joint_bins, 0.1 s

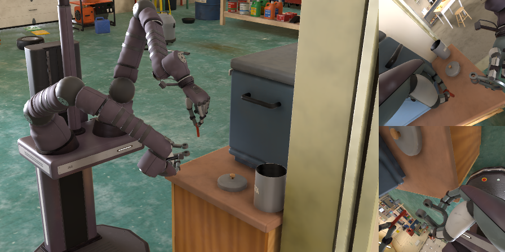R joints -4 57 15 81 31 70 50, 486 131 97, -63 76 18, 2 25 -97, 49, tips 16 10 140, 23 73 140, 6 74 140, -9 36 58, -23 36 52. L joints -31 -7 -21 140 -77 31 65, 497 240 188, 2 11 -99, -100 -2 -2, 0, tips 15 -32 140, 16 -50 140, 7 -38 65, -10 -37 58, -23 -35 52. Torso joints 511. Camera 1811 -983 912, -69 62 -38, 67 74 0

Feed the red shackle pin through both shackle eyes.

128 128 128 128 128 128 128 76 128 128 128 128 128 128 128 128 128 128 128 128 128 128 128 123 137 134 120 136 144 139 0 128 128 128 128 128 128 128 128 128 128 128 128 128 128 128 128
